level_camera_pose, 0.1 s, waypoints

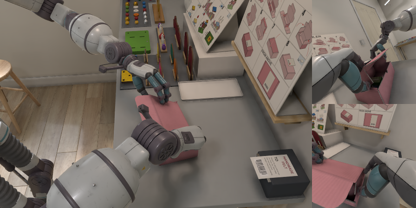R 64 691 562, -11 90 41, 96 0 26, 34, tips 21 20 153, 22 94 154, 8 54 90. L -14 667 753, 40 75 -53, -62 65 45, 48, tips 21 -23 153, 29 -93 155, 6 -90 155. Base. Camera 775, -2 67 74, 100 2 0
R516673391489590541596500526034t500500500i500500500m500500500 L497667438540575447438565545048t500500500i500500500m500500500 B500500500

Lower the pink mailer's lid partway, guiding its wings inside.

R515677391490591541597499526032t500501500i499499500m500500501 L496665439526588461429545554050t501502500i500501499m500499500
